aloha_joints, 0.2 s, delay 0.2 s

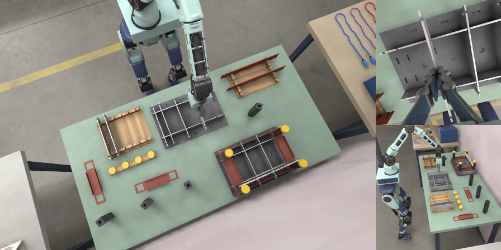R joints -24 40 -21 99 19 44 -5, 537 70 931, 0 0 -100, -2 -100 0, 3. Torso joints 409. Base. Camera 824 -124 2031, -20 10 -98, 38 92 2
[-0.413, 0.699, -0.366, 1.733, 0.331, 0.770, -0.094, 0.02, 0.409, 0.000, 0.000, 0.000]

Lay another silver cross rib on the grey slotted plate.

[-0.400, 0.730, -0.350, 1.737, 0.343, 0.732, -0.104, 0.00, 0.409, 0.000, 0.000, 0.000]
